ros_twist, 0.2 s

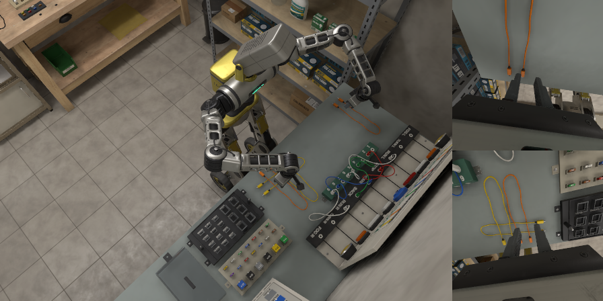R 471 -210 1028, 0 0 -100, 0 -100 0, 28. L 415 369 953, -31 3 -95, -9 -100 0, 28. Base. Camera 726 -736 2469, -34 29 -89, 71 70 -5

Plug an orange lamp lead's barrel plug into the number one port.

right_twist: {linear: {x: 0.000, y: 0.000, z: 0.000}, angular: {x: 0.00, y: 0.00, z: 0.00}}
right_gripper: {position: 0.028}
left_twist: {linear: {x: -0.186, y: 0.050, z: -0.074}, angular: {x: 0.12, y: 1.00, z: 0.04}}
left_gripper: {position: 0.028}
cmd_vel: {linear: {x: 0.000, y: 0.000}, angular: {z: 0.00}}
